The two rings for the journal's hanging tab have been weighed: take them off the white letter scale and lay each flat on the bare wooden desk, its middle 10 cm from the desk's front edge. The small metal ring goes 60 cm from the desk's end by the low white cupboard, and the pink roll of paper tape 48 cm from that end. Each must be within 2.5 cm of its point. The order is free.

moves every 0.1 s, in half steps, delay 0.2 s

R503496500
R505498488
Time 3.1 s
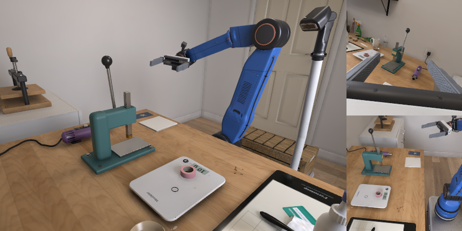C520 R487530501460507408408489539128

R507502468503498500500
R511508441507494499500
R511512423512492498493
R515514406514492498500
R516516395516490500491
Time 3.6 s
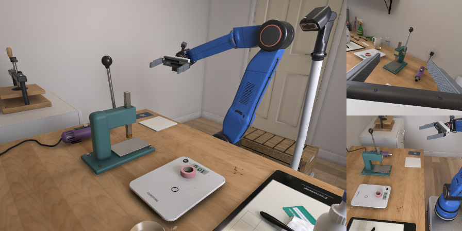C520 R488532491464511407407488535121

R518518391517490499500
R515516406516490497500
R513508444512494498500
hold
hold
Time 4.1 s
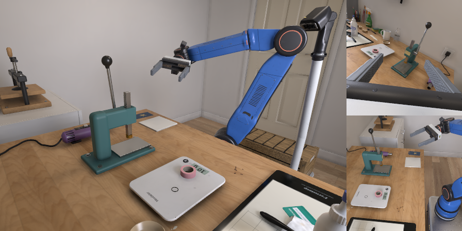C520 R491536468472523407404486525112

R501496502
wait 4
R504494502
hold
hold
hold
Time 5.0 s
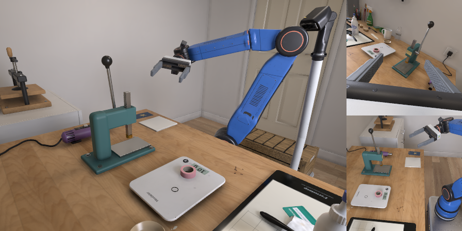C520 R491536468472524407404486526112

R501496502500500500460
R501496502500500500460
R501496502500500500460
hold
R502498499500500500460
R502498499498500501480
hold
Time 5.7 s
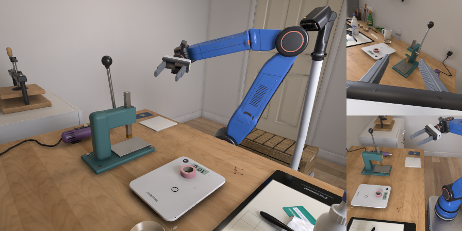C520 R491536468472524407404486526072

hold
hold
hold
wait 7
R497494481504498499500
R492492460507496499500
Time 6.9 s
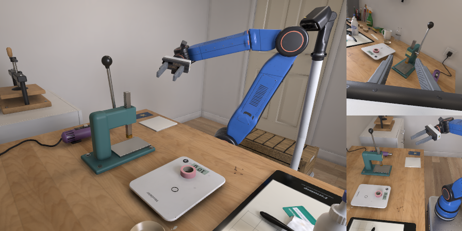C520 R491536468472523407404486526060

R491494434513492500500
R493500420517490499500
R499504412520490496500
R505508410520488496500
R510512410521486498500
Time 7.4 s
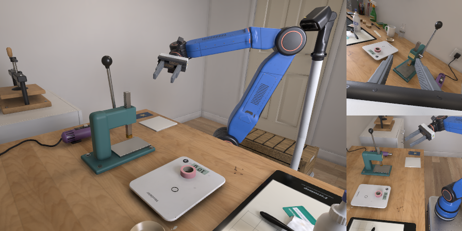C520 R488537451479534409403486517060

R510516410524486498500
R516516411526486497500
R519518408526484497500
R521522407527484495500
R522524403529482494500
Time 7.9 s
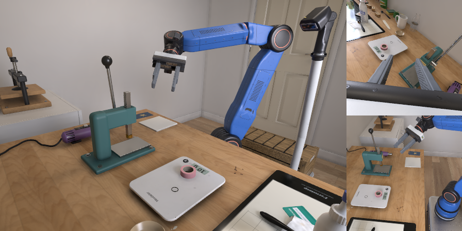C520 R491541428491554416401488502060

R526524397529482494500
R525526393529482494500
R526526392527482495500
R525530390526482497500
R526532392523484496500
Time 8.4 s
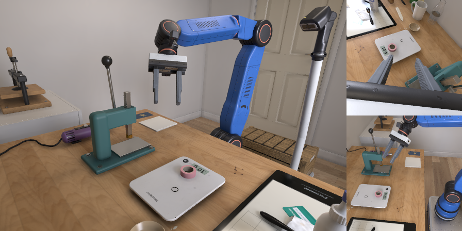C520 R495549403506573432401495485060

R523536391517488496500
R522540393510494497500
R520548397
R517556402500498500500
R513564416
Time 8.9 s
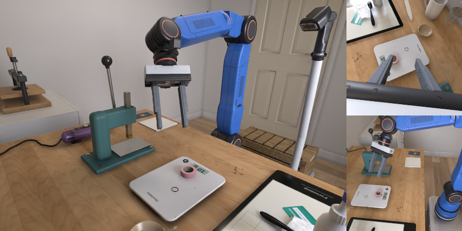C520 R500559376514582444403500477060

R510568431
R508562451
R506556464
R503542476
R501530483
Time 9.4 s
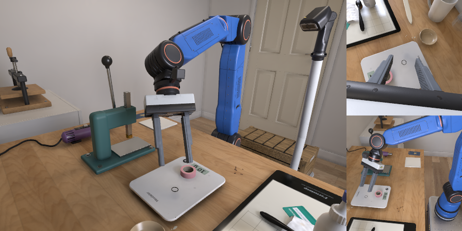C520 R502575360514582444403500476060

R502514490
R502506496
hold
hold
R503498500500500500469
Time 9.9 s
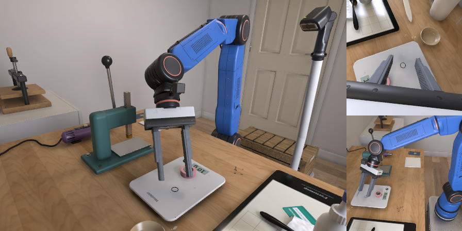C520 R502580358514582444403500476060

R502506499
R503514497
R502520496498498501500
R503522497
R502520499
R502516499
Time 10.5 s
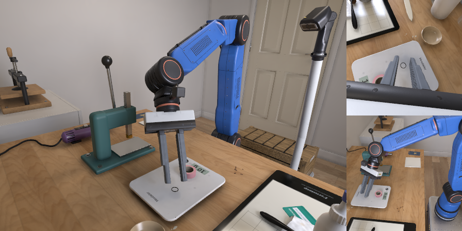C520 R502584357514581444403500475029

R502512499
R501510502
R501504502
R501502502
hold
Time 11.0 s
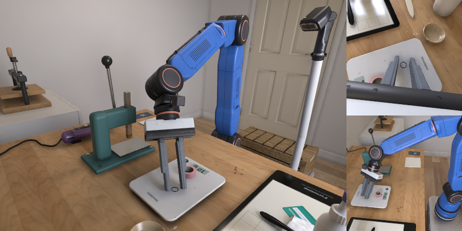C520 R502588357514581443403500475029

R501502502500498500485
hold
hold
hold
hold
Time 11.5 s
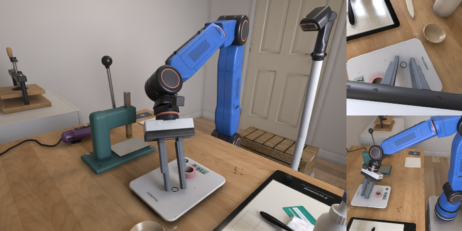C520 R502588357515581443403500474029

hold
hold
hold
R502494499
R503484500
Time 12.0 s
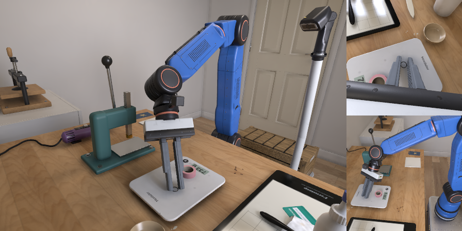C520 R502588357515581443403500474017

R505470503
R509462511
R514466517
R518472519
R514484514
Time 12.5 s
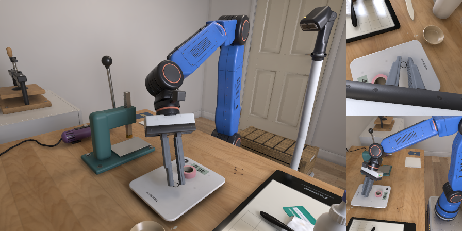C520 R503583358515581443403500474017

hold
hold
hold
R518496519500502500500
R536496540
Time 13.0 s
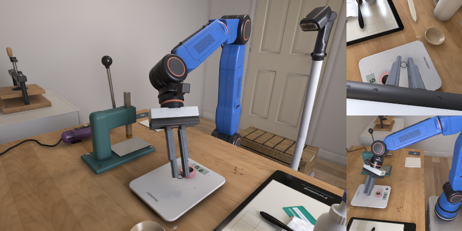C520 R505581360515581443403500474017

R557494562501504502500
R565494571503504500500
R574494581503504500500
R576496587503504500500
R580496589504506499500
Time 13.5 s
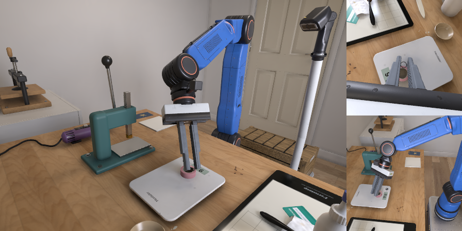C520 R517580372513581443403500477017

R580494589504506499500
R579494588504504499500
R575498586503504500500
R569512575
R559526563
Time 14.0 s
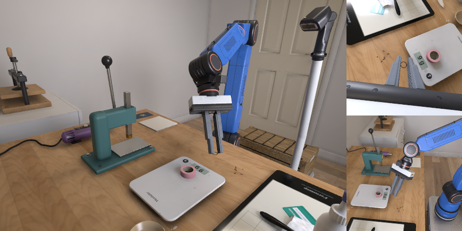C520 R537580394510583445402500482017

R542540543503500500500
R525546526
R512542511
R505530506
R504516502
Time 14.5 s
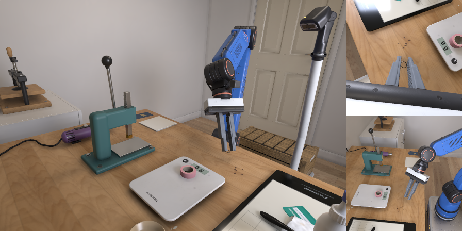C520 R548589405509583446401500483017

R504506502500500500515
R503500500
hold
hold
hold
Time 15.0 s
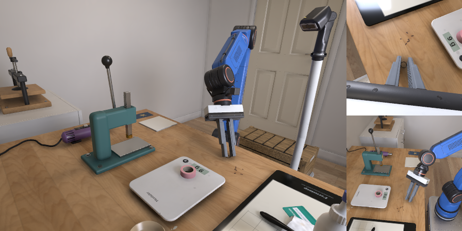C520 R548592406509583445401500483017

hold
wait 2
R500484500
R500464500500500500505
R497442497500502500500
R489432491500506500524
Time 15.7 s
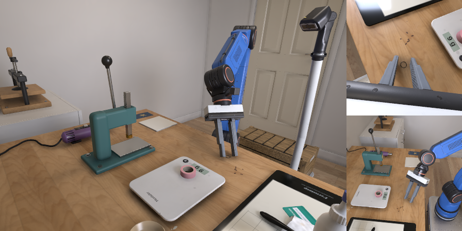C520 R548591406509583445401500483032

R466436469498514501500
R442450447498520501525
R426470431497526500500
R420484427497528500500
R417494426496528501500
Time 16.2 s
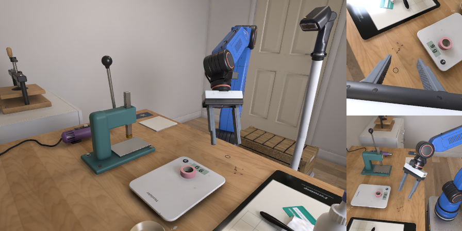C520 R539577399504583444400500493074

R419498429497526503500
R427502438497522503500
R438506445498518501500
R450510456498512501500
R462510464
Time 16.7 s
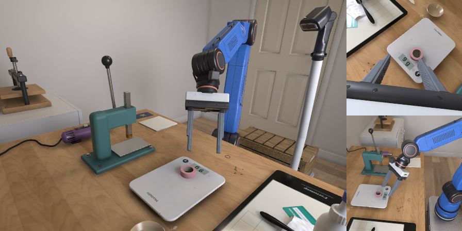C520 R519577382492582444401500515074

R474508475
R483504483
R491502492
R497498497
hold
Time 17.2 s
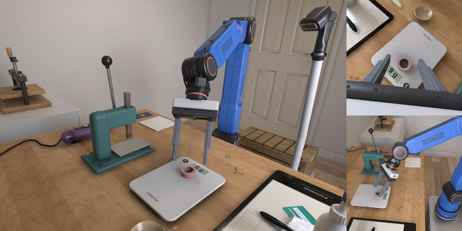C520 R511580375490582444402500518074

hold
hold
R503514500500500500495
R503528497500500500488
R502534499
R502526499
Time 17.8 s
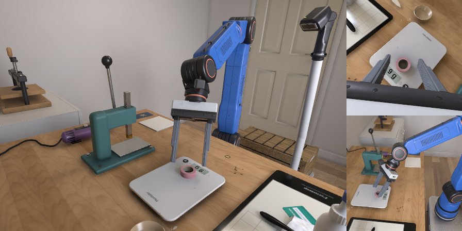C520 R511583374490582444402500518073

R501516502
hold
R501498502
hold
R502498499500500500476
hold
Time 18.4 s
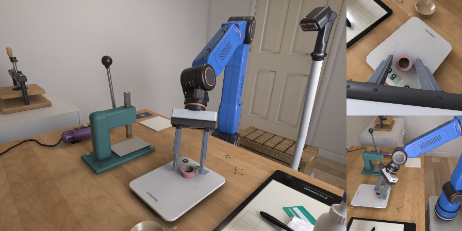C520 R511587374490582444402500518062

hold
hold
hold
R501496502
hold
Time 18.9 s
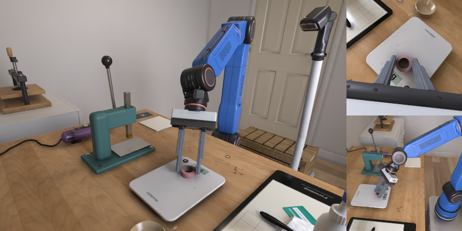C520 R511587374490582444402500518043

hold
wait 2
R503486500
R501476502
R502466506
R503466510
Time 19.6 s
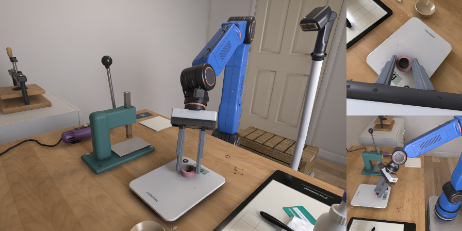C520 R511585374490582444402500518043

R507468520
R508476525
R507482520
hold
hold
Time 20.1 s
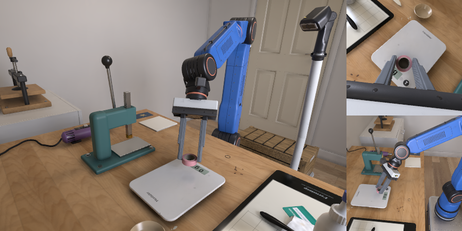C520 R512579378489582443402500518043

hold
hold
R509496523
R517496551
R523494580
R526496596503502500500
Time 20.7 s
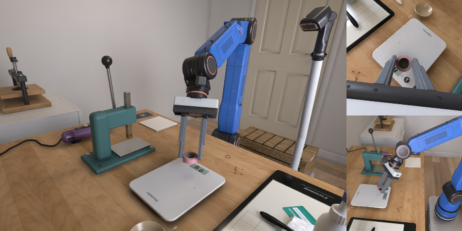C520 R513579383490582443402500518043

R529494609
R533494613504500502500
R533496616
R533500613504500499500
R527514600
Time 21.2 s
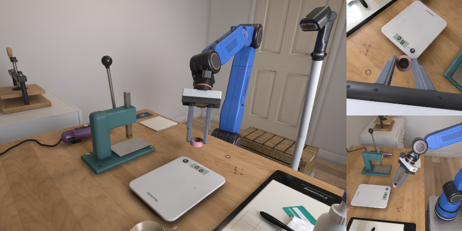C520 R521579409489582444402499519043

R523530583504500499500
R515546555
R510550533
R506544513
R504530507
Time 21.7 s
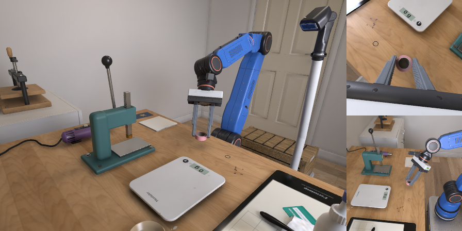C520 R526587427490583445402500519043

R503516503
R501508502501500502527
hold
hold
R500500500500500500500
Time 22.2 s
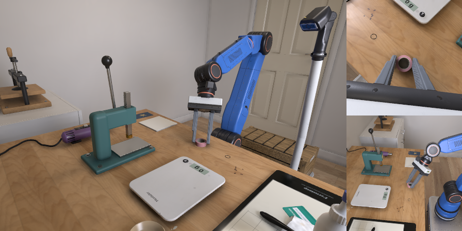C520 R526592428489583446402499519043

hold
hold
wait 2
R503480500
R503460500
R502440506
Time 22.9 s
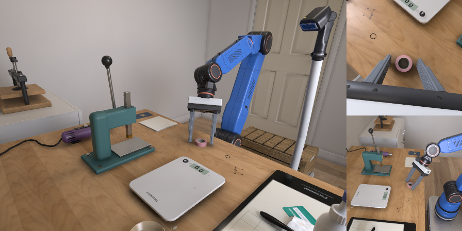C520 R526591428489583446402500519070

R503430513
R505422522
R506424526
R508434528
R506448526
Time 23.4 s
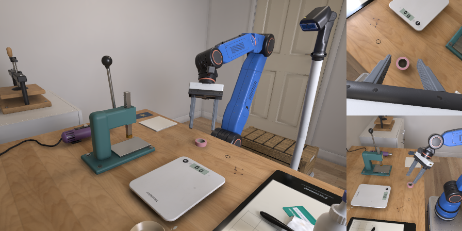C520 R527575431489583446402500519070

R505460522
R504470517
R503482510
R503492503
hold
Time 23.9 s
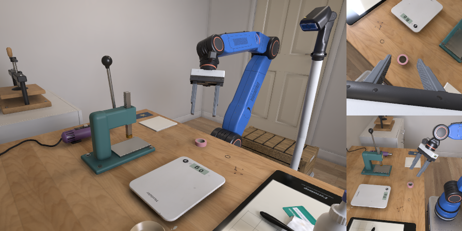C520 R528566436489583446402499519070

hold
hold
hold
hold
R502498499
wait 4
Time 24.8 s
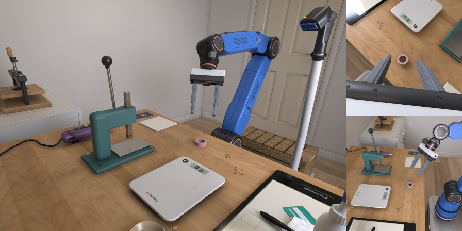C520 R528566436489583446402500519070

hold
hold
hold
hold
hold
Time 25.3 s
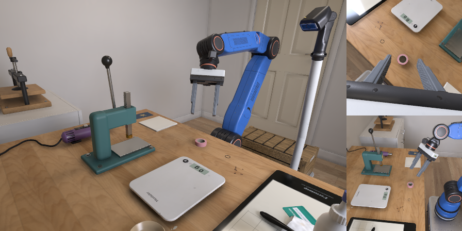C520 R528566436489583446402500519070

hold
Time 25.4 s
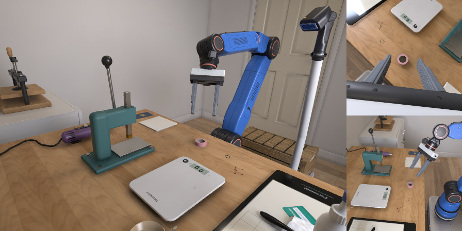C520 R528566436489583446402500519070

hold
hold
hold
hold
hold
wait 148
done
